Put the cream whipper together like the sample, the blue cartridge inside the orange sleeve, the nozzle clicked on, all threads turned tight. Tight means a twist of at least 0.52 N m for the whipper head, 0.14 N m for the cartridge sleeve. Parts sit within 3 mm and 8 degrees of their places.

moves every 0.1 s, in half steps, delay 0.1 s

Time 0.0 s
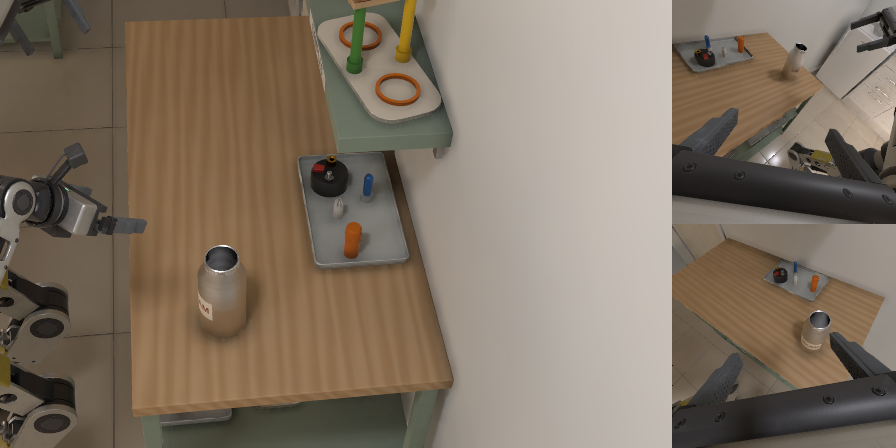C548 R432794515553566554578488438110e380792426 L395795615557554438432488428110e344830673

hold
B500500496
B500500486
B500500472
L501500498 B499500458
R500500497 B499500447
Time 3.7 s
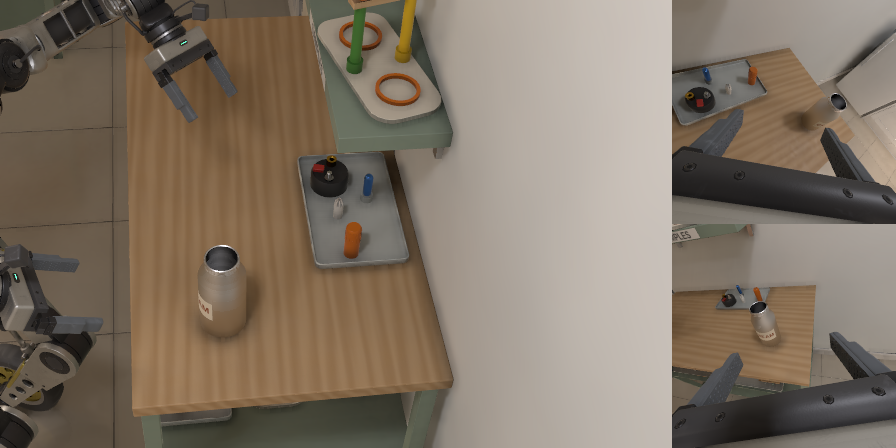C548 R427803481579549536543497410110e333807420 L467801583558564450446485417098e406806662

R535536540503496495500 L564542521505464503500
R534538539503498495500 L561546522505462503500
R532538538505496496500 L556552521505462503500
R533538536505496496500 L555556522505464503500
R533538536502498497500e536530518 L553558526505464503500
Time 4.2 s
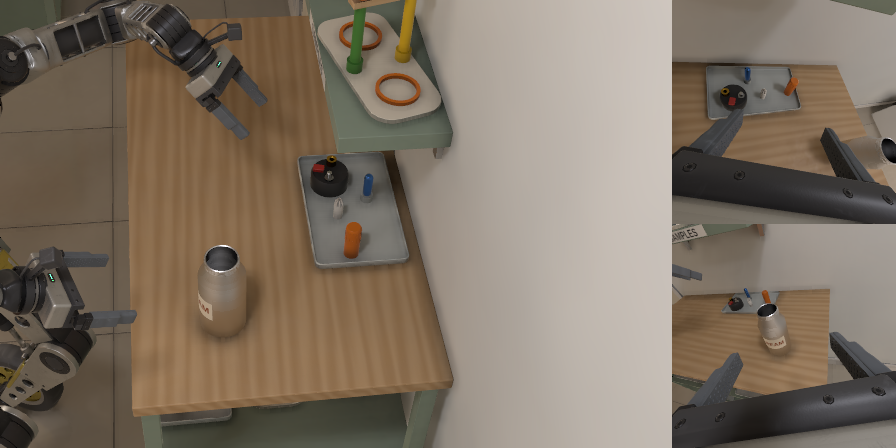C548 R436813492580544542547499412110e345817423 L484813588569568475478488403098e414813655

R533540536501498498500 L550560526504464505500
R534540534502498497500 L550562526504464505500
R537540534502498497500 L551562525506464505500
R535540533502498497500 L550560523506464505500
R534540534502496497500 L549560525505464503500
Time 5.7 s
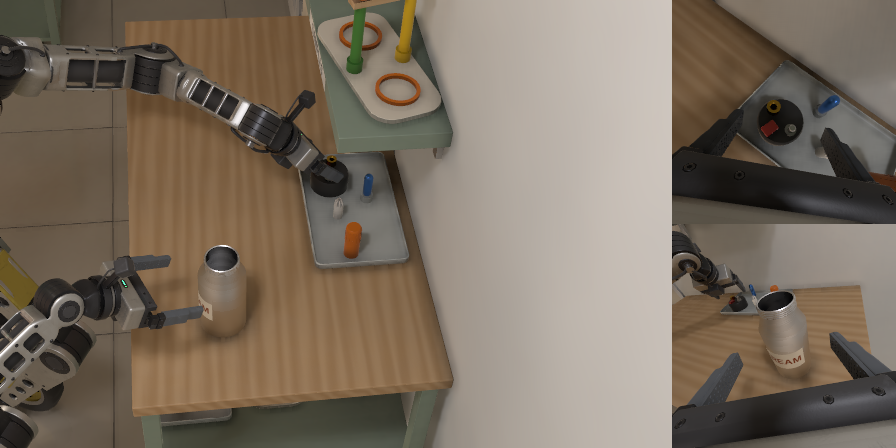C548 R457836512580537548551500414110e362836439 L516852604556574537556500417098e431822631

R502500501 L500502500
R513510507501500496500 L503512502
R527526514504500491500 L508522506
R539542521508500486500 L513532509
R544550524510500483500 L515536510502500501500e502500497
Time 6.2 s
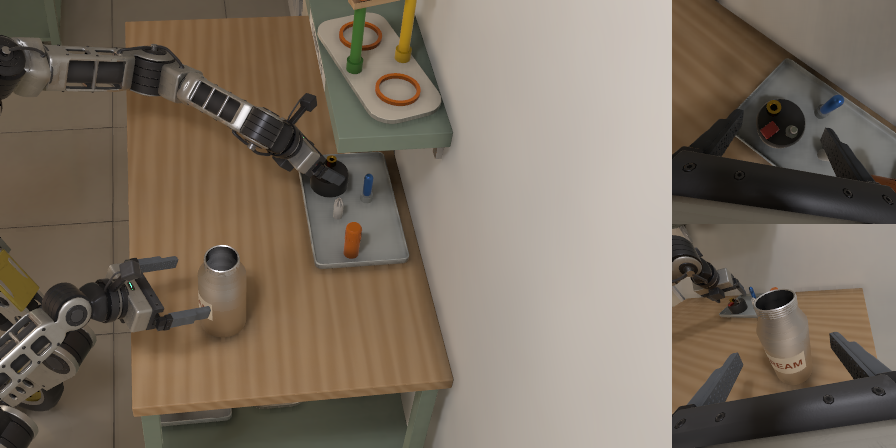C548 R461840515581533549552500414110e363839441 L517855605556574537555500417098e431823631

R541546525509500484500 L513536509e503496500
R535538523508502489500 L511532508e501500498
R532528521506502492500e510528541 L510530507
R532522518503500495500e513520537 L506528505
R530518517501500496500e515514533 L506522502
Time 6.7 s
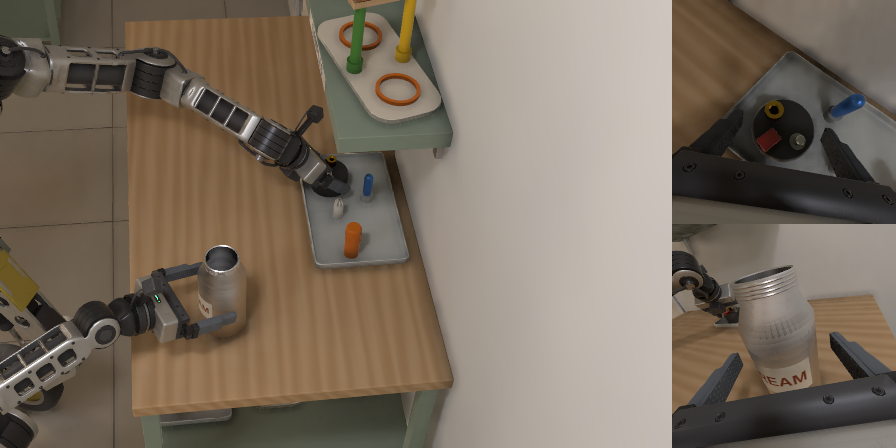C548 R471850521584520550551500414110e365849452 L520864608555574537555500417098e431823630

R525512513501500496500e512512531 L504518501
R514506508 L502510501
hold
hold
hold
R500500500502500501460 L500500500500500500460
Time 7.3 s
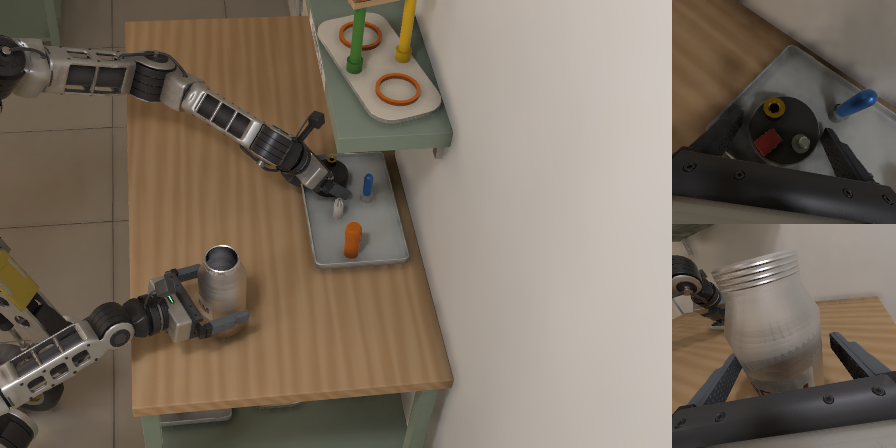C548 R475853523585518550551499414110e367851458 L521867608556574537555500417098e431824629

R500500500500500500460 L500500500500500500460
R500500500500500500460 L500500500500500500460
R500500500500500500460 L500500500500500500490
R500500500500500500490 L500500500500500500490
R500500500500500500490 L500500500500500500490
R500500500500500500490 L500486500
L500462500
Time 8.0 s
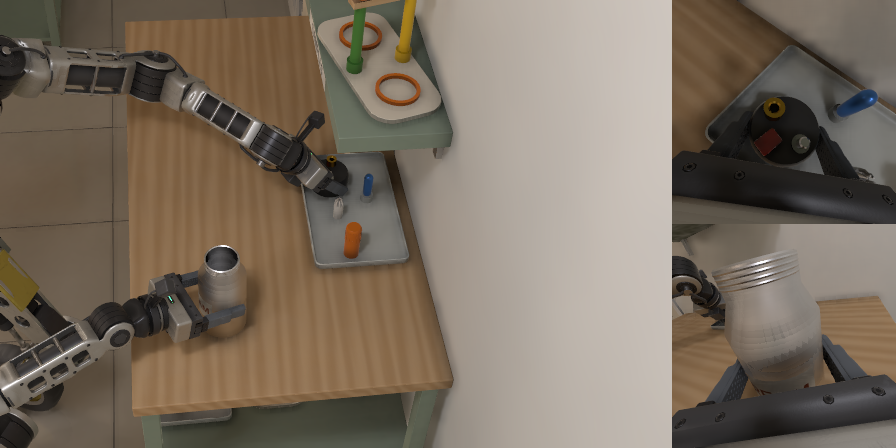C548 R475853523585518550551500414082e367851458 L521867608556574537555500417075e431824629

L497444493500506500500
L494442481500514500500
L488452472500524500500
L487464466500532500500
L485476462500536500500
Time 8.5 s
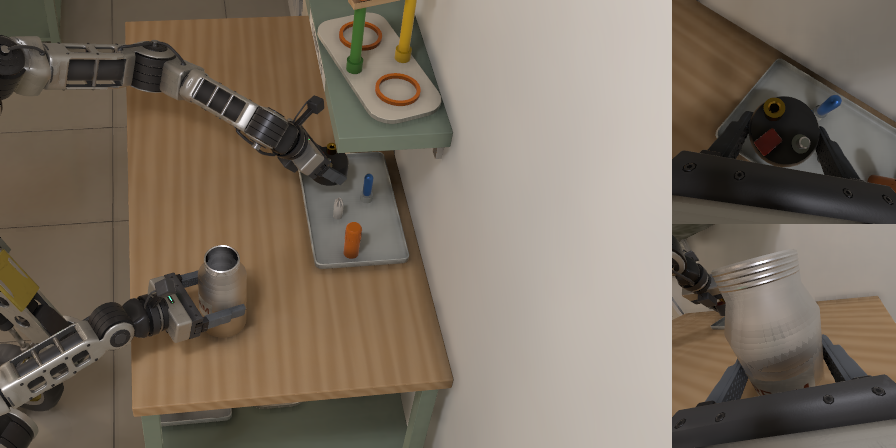C548 R475853523585518550551500414082e367851458 L519855605559574532547501412075e431820632

L483480458500538500500
L483480458500538500500
L483480458500538500500
L482480457500538500500
L482480457500538500500
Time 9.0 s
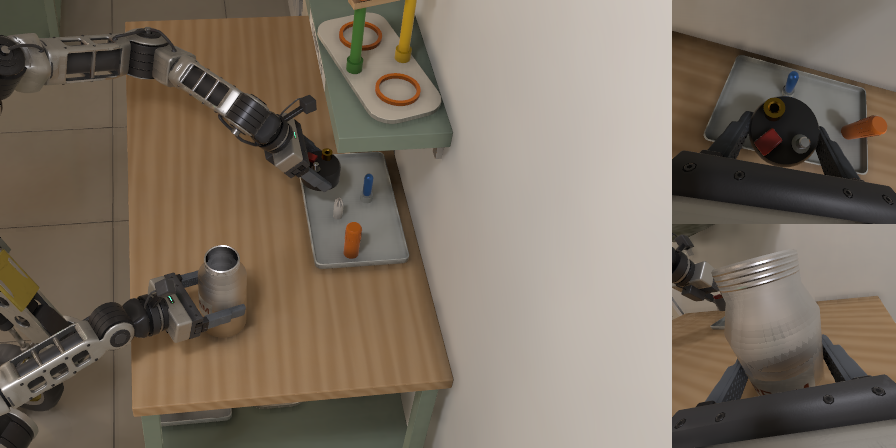C548 R475853523585518550551500414082e367851458 L515849594566574509513501401075e428818639

L482480457499536502500
L480480459499536502500
L480480459498538499500
L480478459498538499500
L479478458500538500500
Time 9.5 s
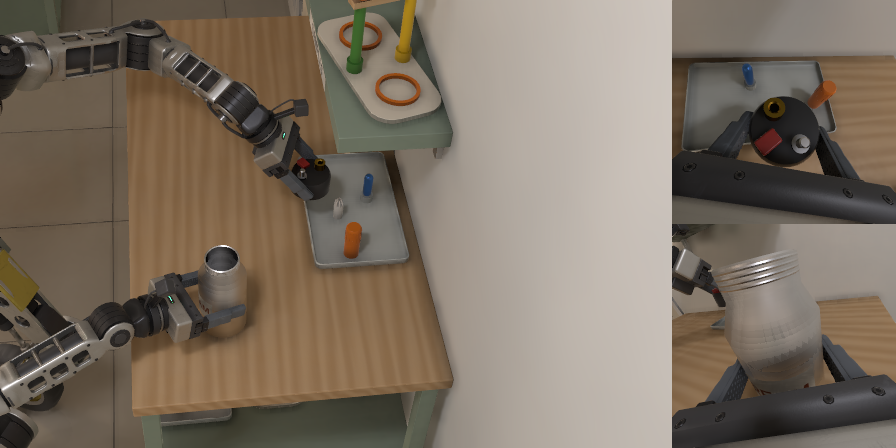C548 R475853523585518550551500414082e367851458 L510844582565574486478500402075e426816642

L479480458500538500500
L478482459500538500500
L478480459500538500500
L478478459500536500500
L478480459500536500500
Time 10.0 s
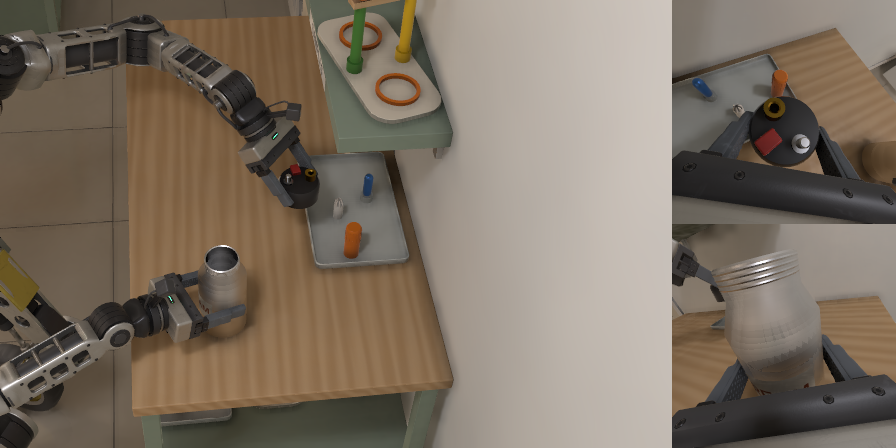C548 R475853523585518550551500414082e367851458 L504839571556575464445500416075e426814643

L478480459500538500500
L476480461500538500500
L475480460500538500500
L475480460500538500500
L476480461500538500500
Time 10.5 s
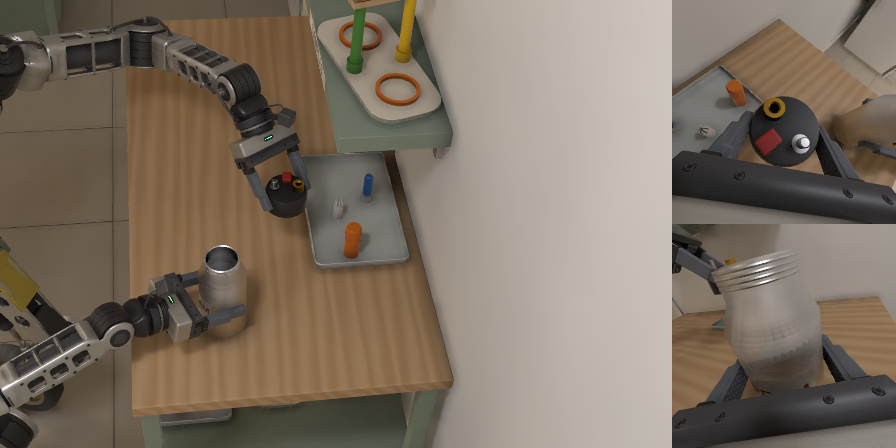C548 R475853523585518550551500414082e367851458 L498833560540575447420501440075e429813640

L476480461500536500500
L475480463500536500500
L475480463500538500500
L475480463500538500500
L474480461500538500500
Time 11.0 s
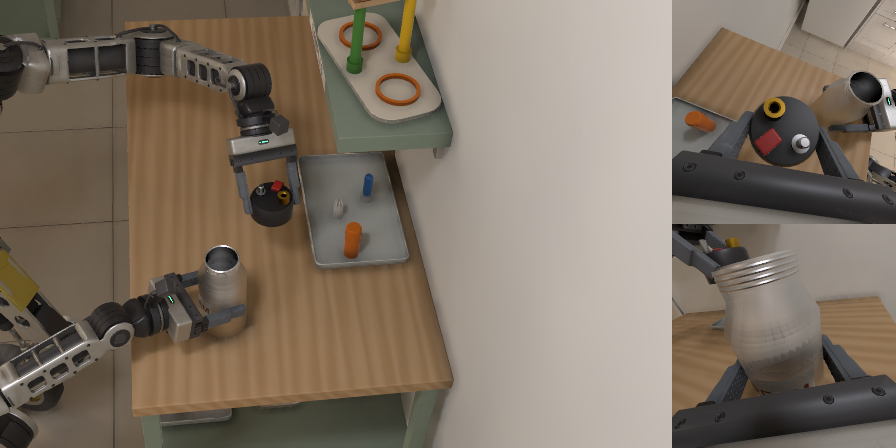C548 R475853523585518550551500414082e367851458 L491828548517575436403500475075e434813630

L474480464500536500500
L474482464500536500500
L474484464500538500500
L474484464500538500500
L474484464500536500500
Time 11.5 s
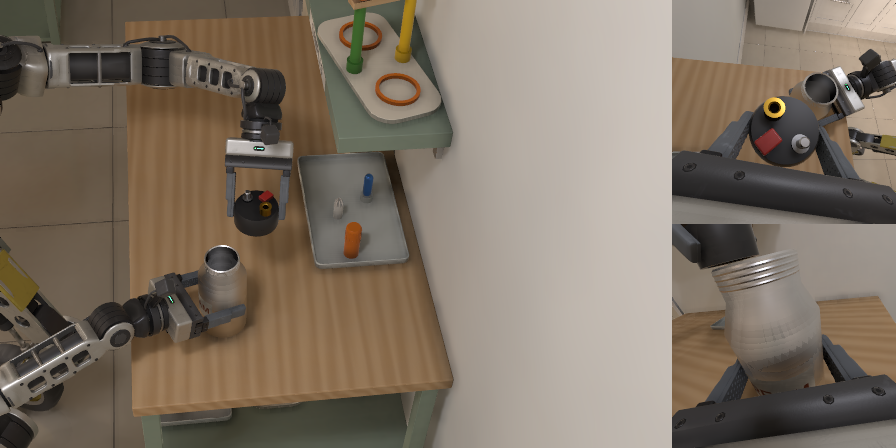C548 R475853523585518550551500414082e367851458 L484823539496575434400500507075e439811621

L474486464499536502500
L474490464500538500500
L475494467500538500500
L475500467500536500500
L475506467500536500500
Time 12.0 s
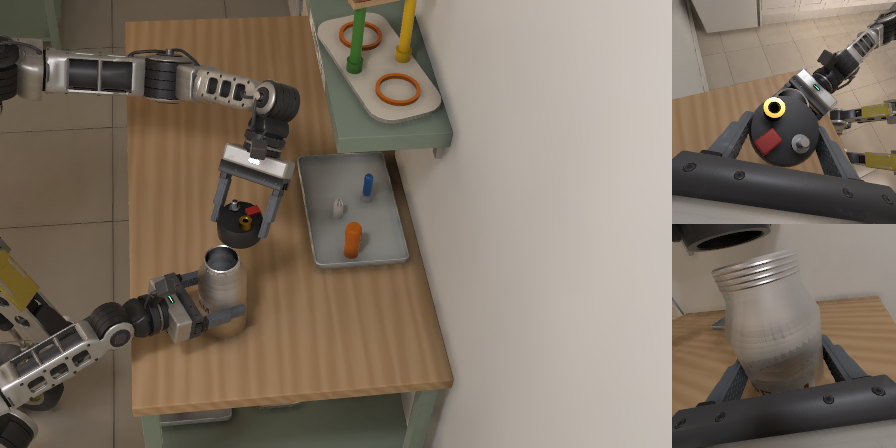C548 R475853523585518550551500414082e367851458 L477820529473575439409500541075e443807607

L476508468500536500500
L477512471500534500500
L480512476500528500500
L487508483500520500500
L493504490500512500500
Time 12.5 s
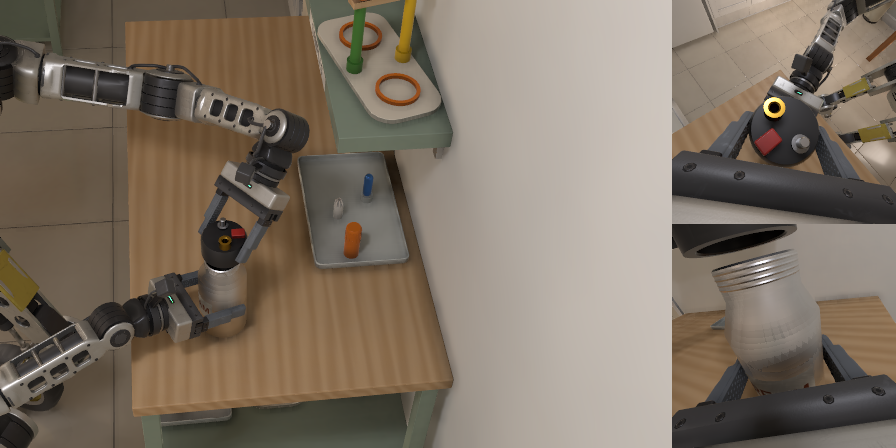C548 R475853523585518550551500414082e367851458 L471823521454574452428500569075e443803591

hold
hold
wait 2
L500500500
L503504500
L503510500
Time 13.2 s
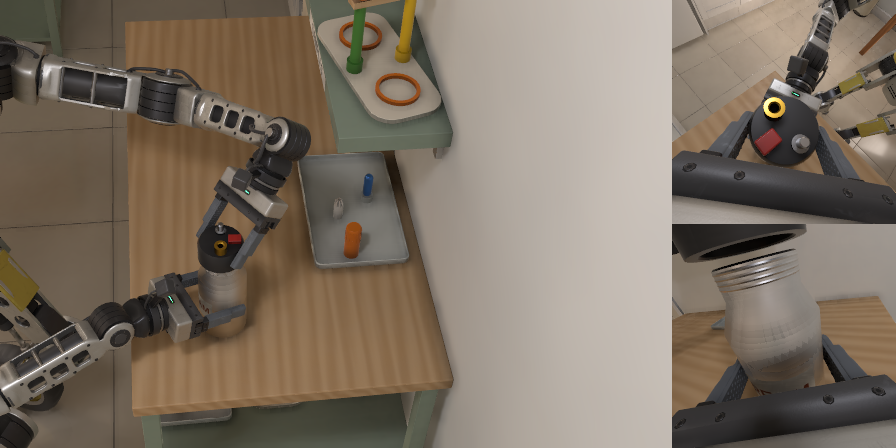C548 R475853523585518550551500414082e367851458 L470824520452575453430500572075e443803590

L503512500
L500510500
L500510500
L500510500
L500510500
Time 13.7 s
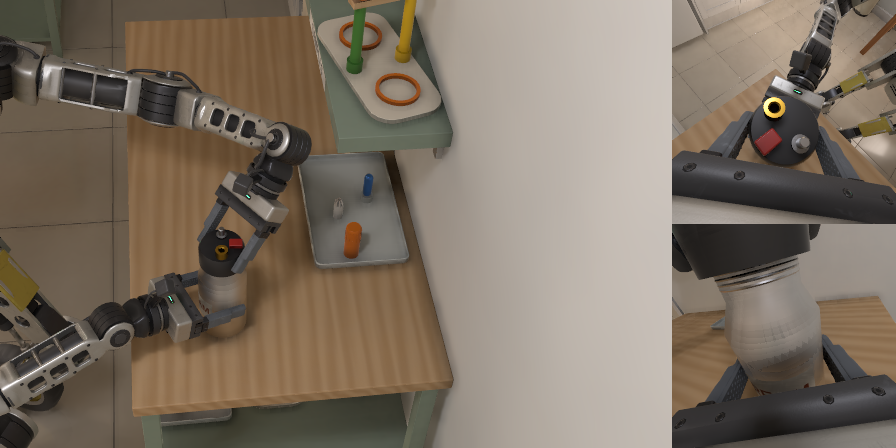C548 R475853523585517550551500414082e367851458 L470826520452575453430500572075e443804590

L500510500
L502512501
L500500500
hold
hold
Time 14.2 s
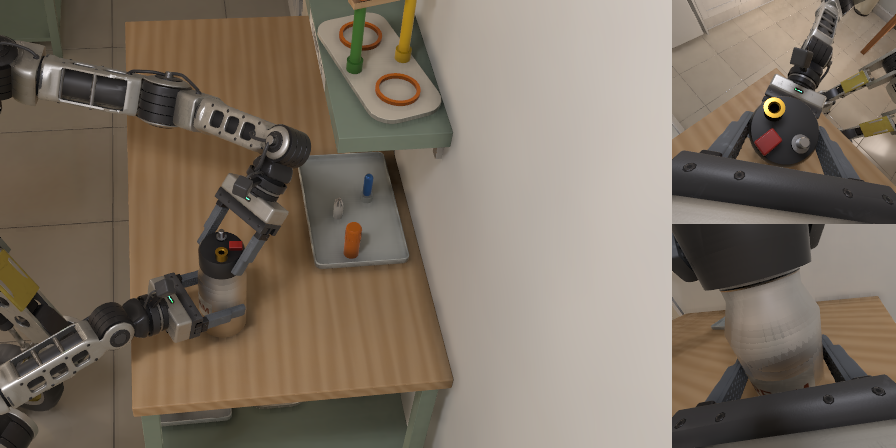C548 R475853523585517550551500414082e367851459 L470827520452574453430500572075e443805590

hold
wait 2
L500500500500500500510
L502500501
hold
L500500500505500496500
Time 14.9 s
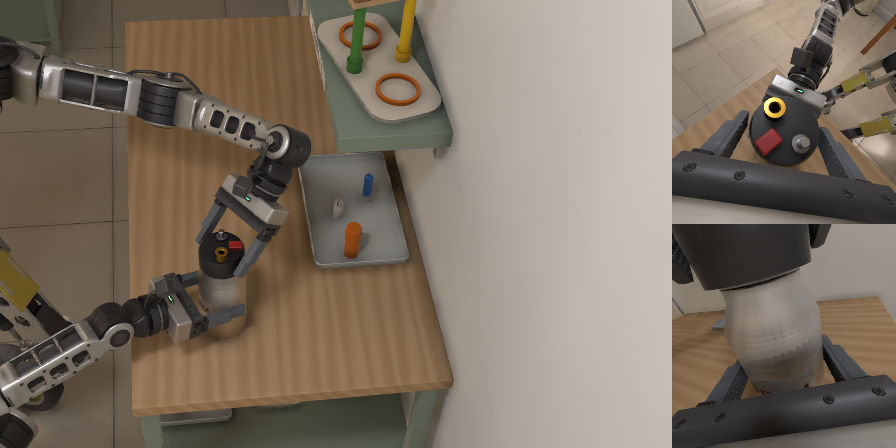C548 R475853523585517550551500414082e367851458 L471827520452574453430500572085e443805590

L500500500510496493500
L502498501517492487500
L503498502523490482500
L503498500525490479500
L503498500525488479500
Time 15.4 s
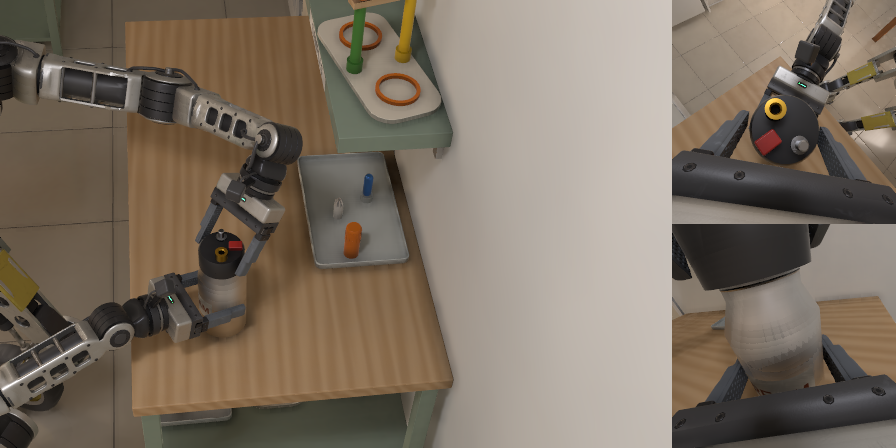C548 R475853523585517550551500414082e367851458 L471827520462583460427499568085e443803591

L503500502527488480500
L503500502528488478500
L502500501528488478500
L502500501527488480500
L502500501524490480500e498468486
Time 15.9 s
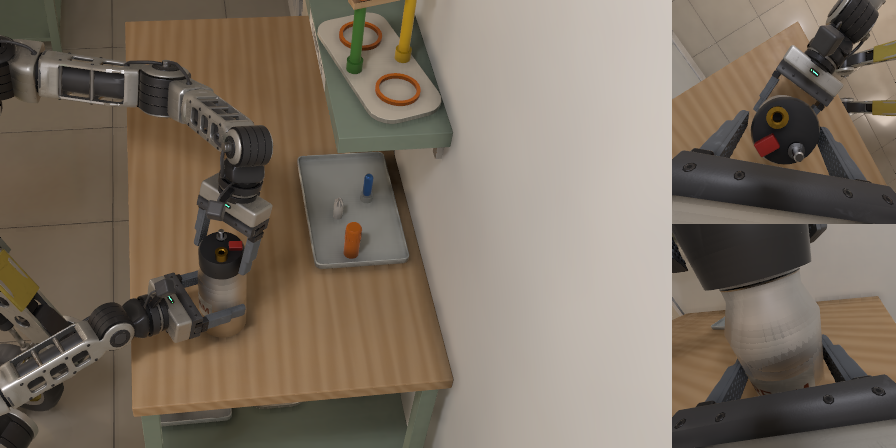C548 R475853523585517550551500414082e367851458 L472827520483597480419498559085e443797588

L500500503524490480500
L502500504519492484500
L502502501514494491500e495480489
L500500500508464496500
L500498500504422498500e497486500
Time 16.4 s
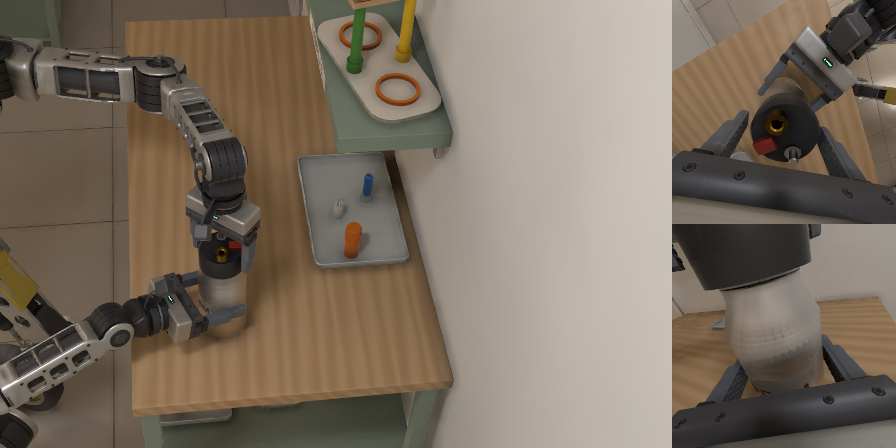C548 R475853523585517550551500414082e367851458 L472827521499600499414499552085e442790585

L500500500500398500500
L500500500500392500500
L500500500500392500500
L500500500500392500500
L500500500500390500500
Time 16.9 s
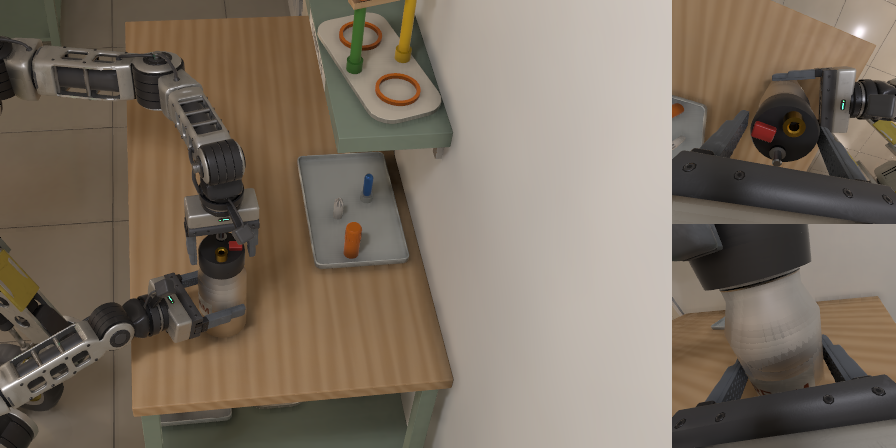C548 R475853523585517550551500414082e367851458 L472827521500600500405500467085e442788584

L500502500500390500500
L500502500500390500500
L500500500500392500500
L500500500500392500500
L500500500500390500500
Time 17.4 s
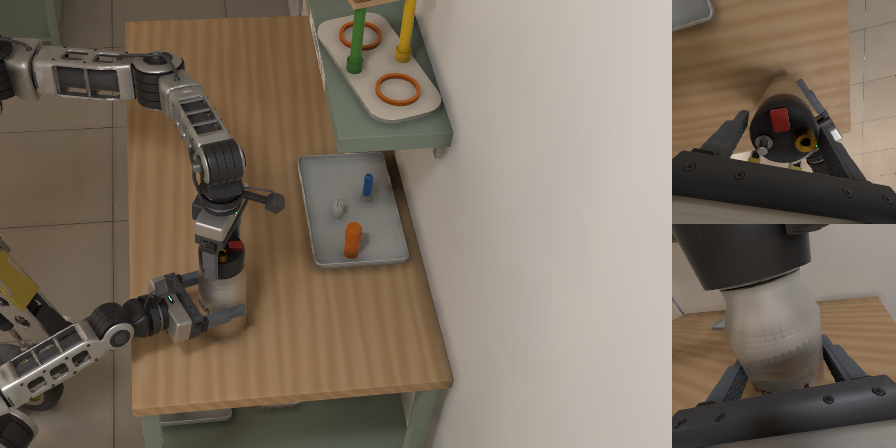C548 R475853523585517550551500414082e367851458 L472827521500600500478500402085e442789585

L500500500500390500500
L500500500500392500500
L500500500500392500500
L500500500500390500500
L500500500500390500500
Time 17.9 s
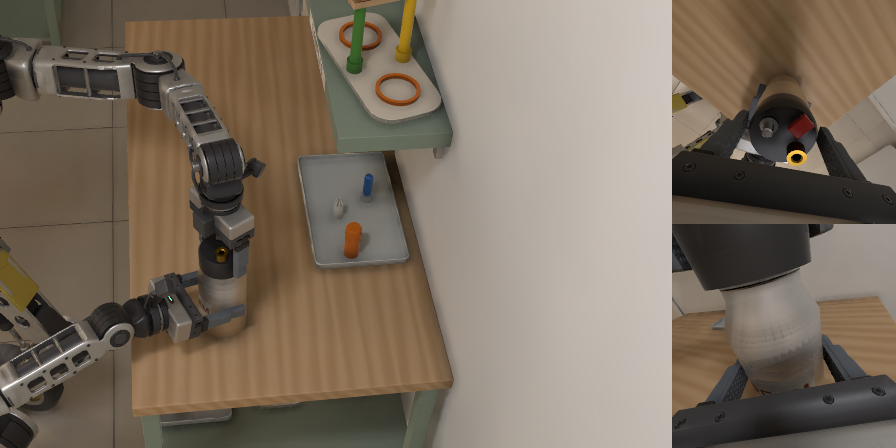C548 R475853523585517550551500414082e367851458 L472827521500600499571499430085e442789585

L500500500502392501500
L500500500502424501500
L500500500500466500500
hold
hold
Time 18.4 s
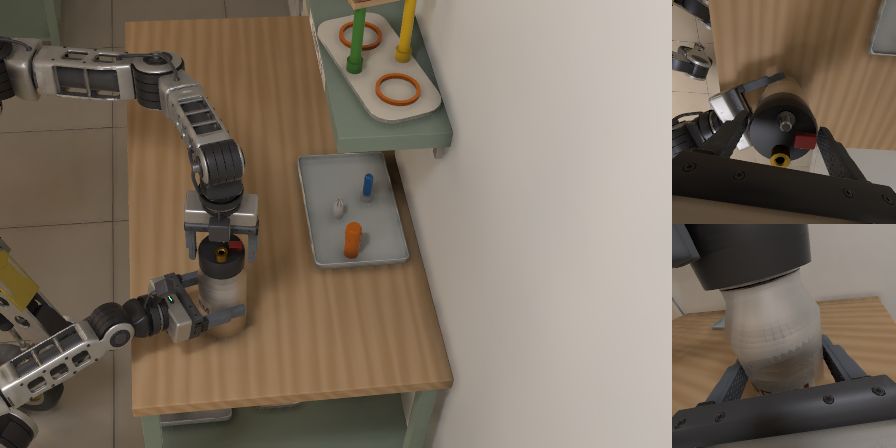C548 R475853523585517550551500414082e367851458 L472827521500600500600500498085e442789585

L500500500500502500460
L500500500500502500460
L503500500500500500490
L502500501500500500490
L500500500501502498490
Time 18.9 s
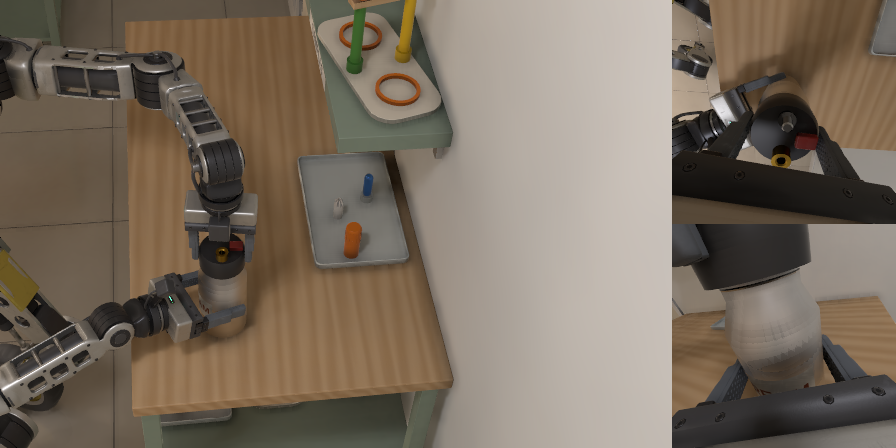C548 R475853523585518550551500414082e368851458 L472827521500600500600500498075e442789585

L500500500501532498500
L500500500500574500500
L502500501500600500500
L500500500500606500500
L500500500501608498500
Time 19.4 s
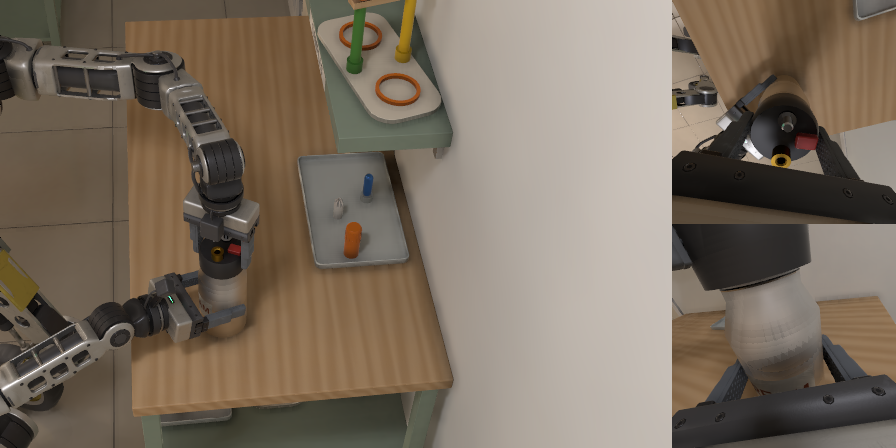C548 R475853523585517550551500414082e367851459 L472827521500600500589500454075e442789585

L500500500501608498500
L502500501500608500500
L502500501500608500500
L500500500500608500500
L500500500501608498500
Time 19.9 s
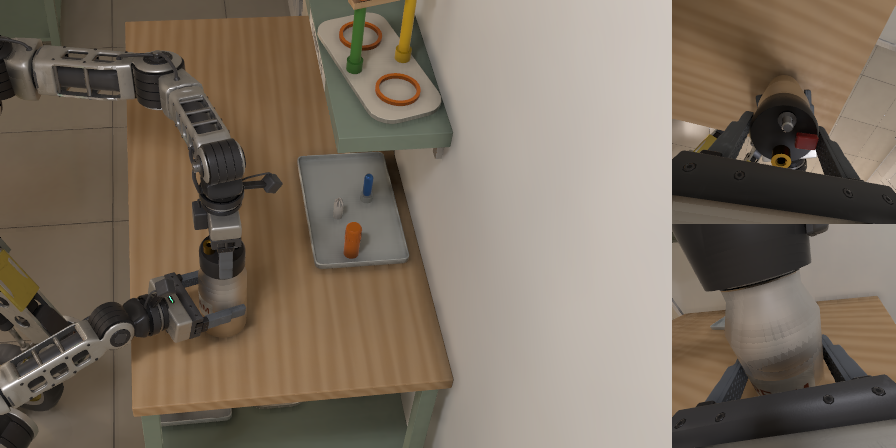C548 R475853523585518550551500414082e367851459 L472827521499600500499500400075e442789585

L500500500500608500500
L500500500500608500500
L500500500500606500500
L500500500500608500500
L500500500500608500500
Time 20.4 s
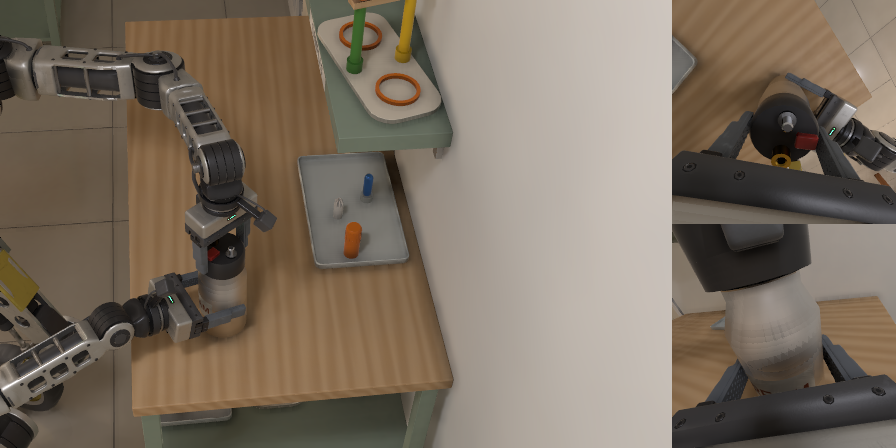C548 R475853523585517550551500414082e367852459 L472827521499600500422500438075e442788585

L500500500500608500500
L500500500500608500500
L502500501500608500500
L502500501500608500500
L502500501500606500500
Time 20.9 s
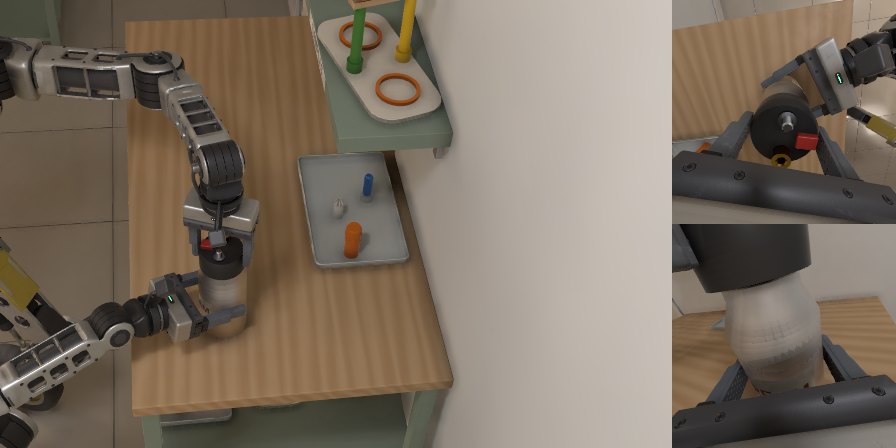C548 R475853523585517550551500414082e367852459 L472828521500600500406500533075e442788585

L500500500500606500500
L500500500500608500500
L500500500500608500500
L500500500500608500500
L500500500500608500500
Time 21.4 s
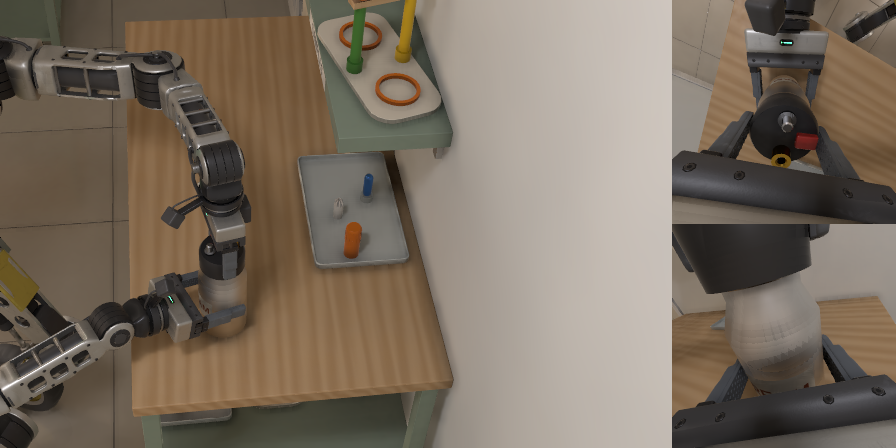C548 R475853523585517550551500414082e367851459 L472828521500600500476500597075e442788585

L500500500500608500500
L500500500500608500500
L500500500500606500500
L500500500500576500500
L500500500500534500500
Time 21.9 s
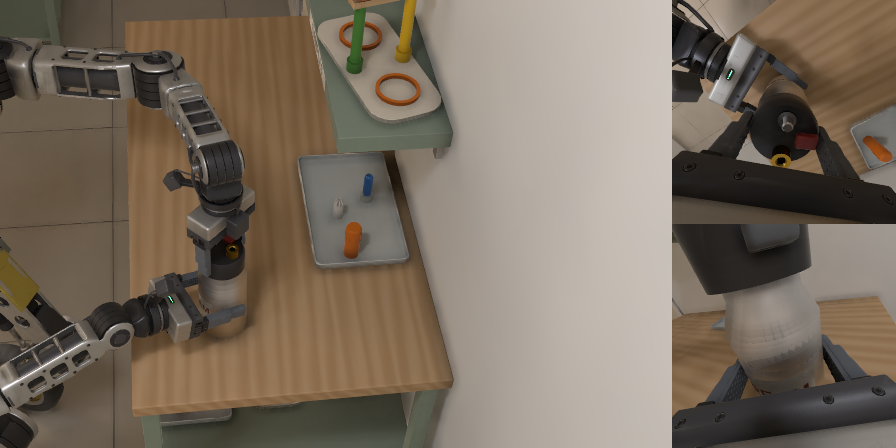C548 R475853523585517550551500414082e367851459 L472828521500600500568500573075e442788585

hold
hold
L500500500500500500510
hold
hold
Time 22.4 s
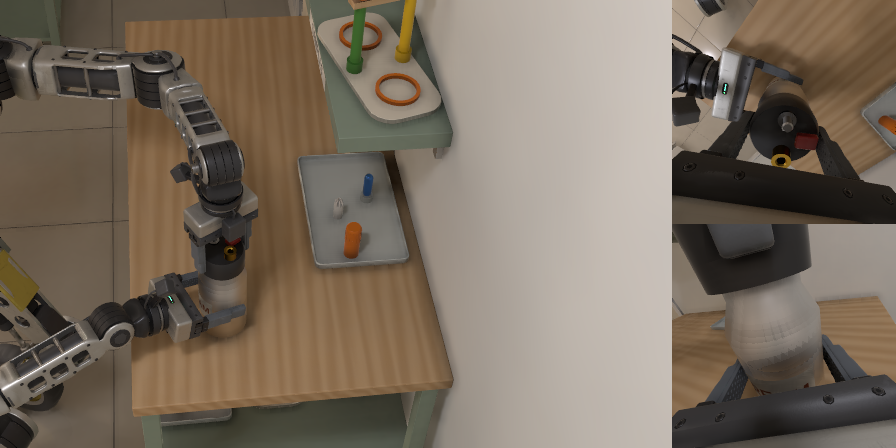C548 R475853523585517550551500414082e367851459 L472828521500600500579500562083e442788585

hold
L500500500500486500500
L500500500500444500500
L500500500500406500500
L500500500500392500500
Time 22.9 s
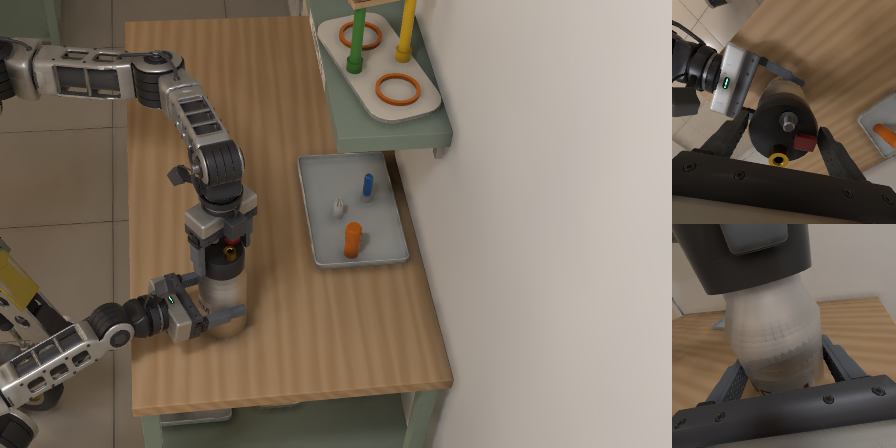C548 R475853523585517550551500414082e367851459 L472828521500600500566500575085e442788585

L500500500500390500500
L500500500500388500500
L500500500500388500500
L500500500500388500500
L500500500500388500500
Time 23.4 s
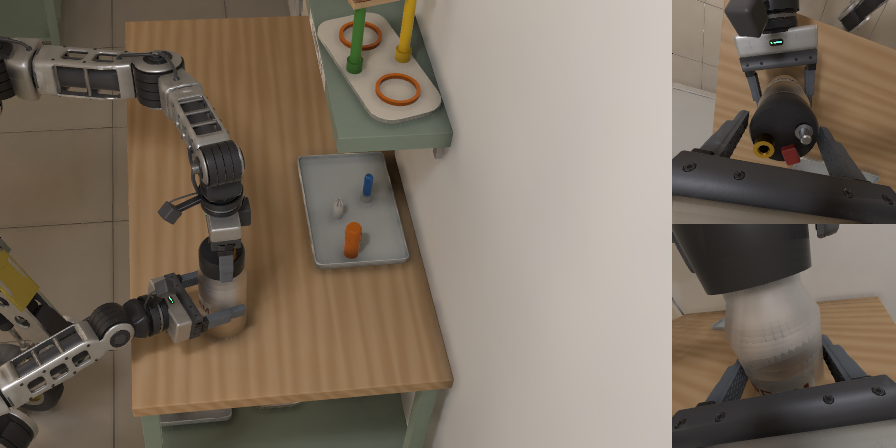C548 R475853523585517550551500414082e367851459 L472828521500600500461500592085e442788585

L500500500500388500500
L500500500500388500500
L500500500500388500500
L500500500500388500500
L500500500500388500500
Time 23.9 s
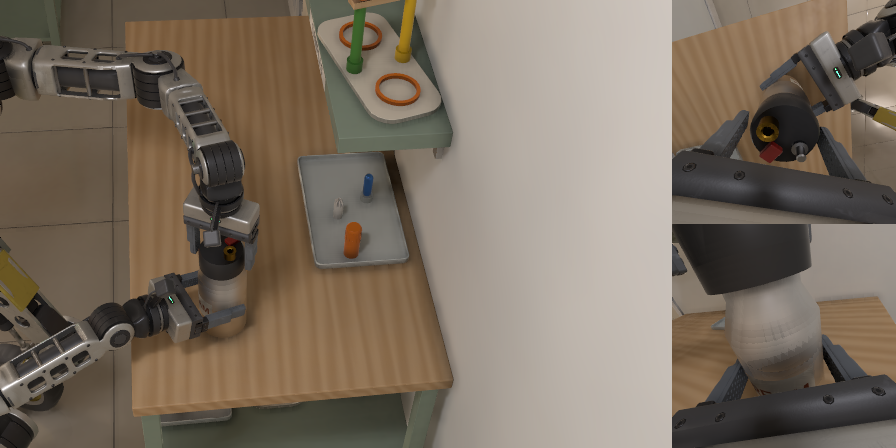C548 R475853523585517550551500414082e367851459 L472828521500600500403500522085e442788585

L500500500500388500500
L500500500500390500500
L500500500500390500500
L500500500500388500500
L500500500500388500500
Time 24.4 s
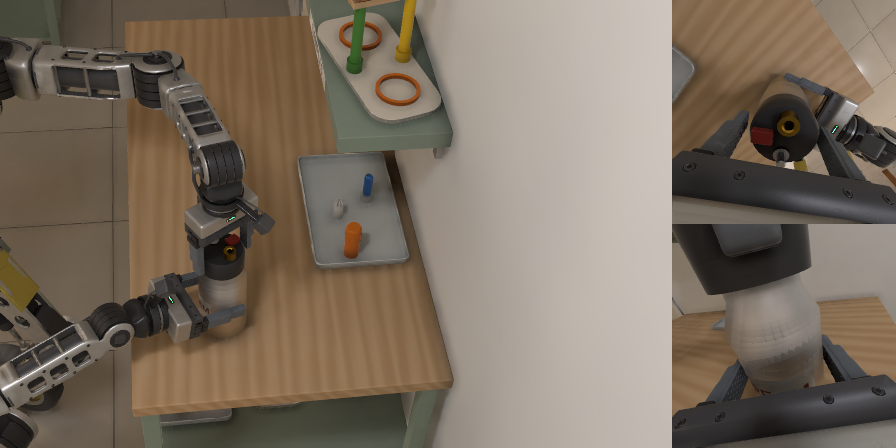C548 R475853523585517550551500414082e367851459 L472828521500600500431500428085e442788585

L500500500500388500500
L500500500500388500500
L500500500500388500500e501508498
L500500500500402500500
L500500500500444500500
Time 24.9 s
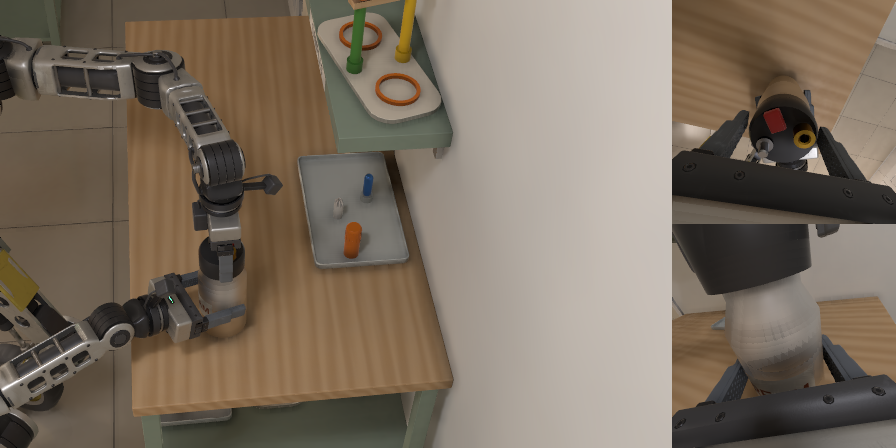C548 R475853523585517550551500414082e367851459 L472828521500600499528500404085e442789585

hold
L500500500500498500500
L500500500
L500500500500500500460
L500500500500500500460
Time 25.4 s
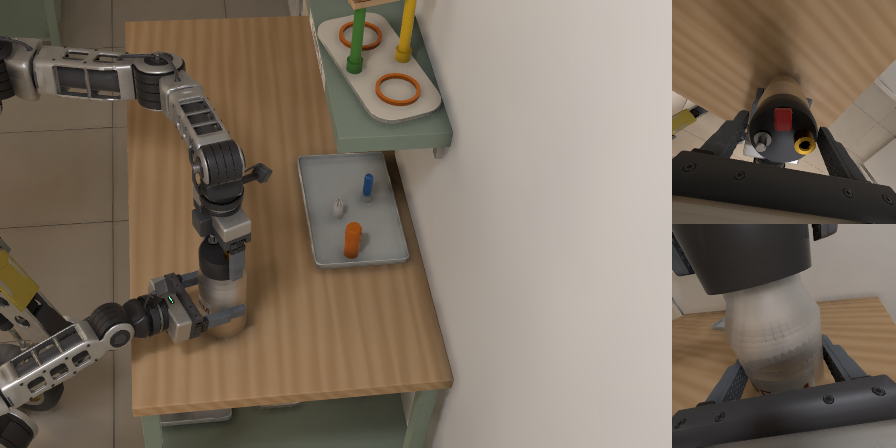C548 R475853523585517550551500414082e367851459 L472828521500600499551500414085e442789585

L500500500500500500460
L500500500500500500490
L500500500500514500490
L500500500500556500490
L500500500500594500500
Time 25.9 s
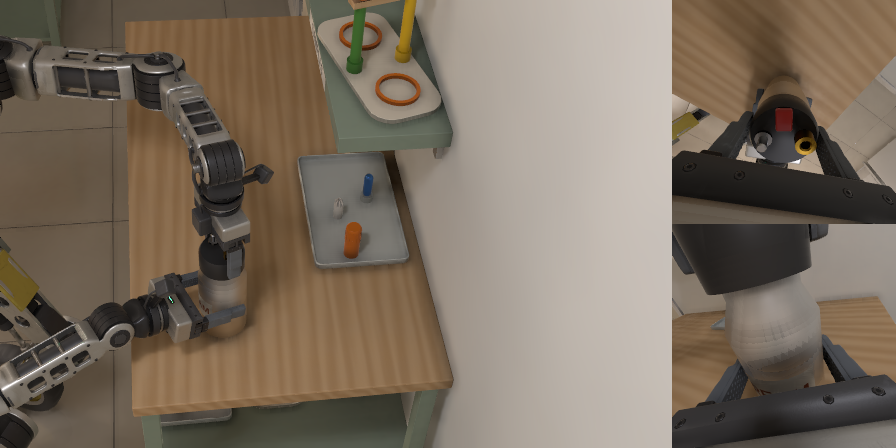C548 R475853523585517550551500414082e367851459 L472828521500600500543500410075e442789585

L500500500500610500500
L500500500500612500500
L500500500500612500500
L500500500500612500500
L500500500500612500500
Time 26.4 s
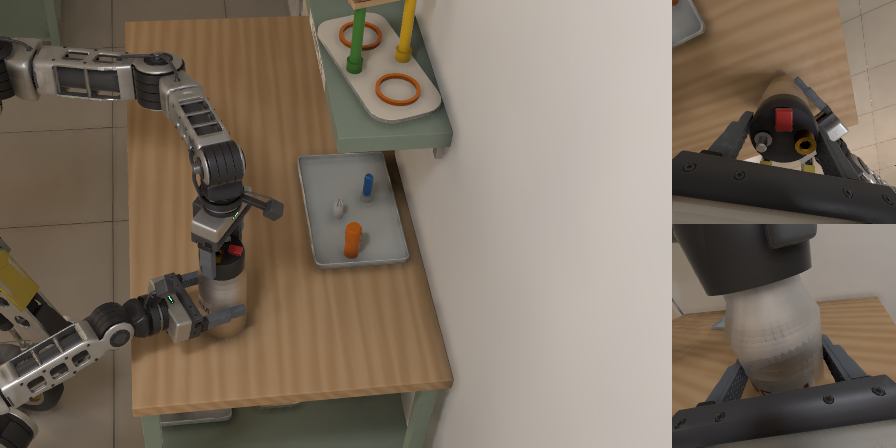C548 R475853523585517550551500414082e367851459 L472828521499600500446500416075e442789585

L500500500500612500500
L499500502500612500500
L500500503500612500500
L502500501500612500500
L502500501500610500500
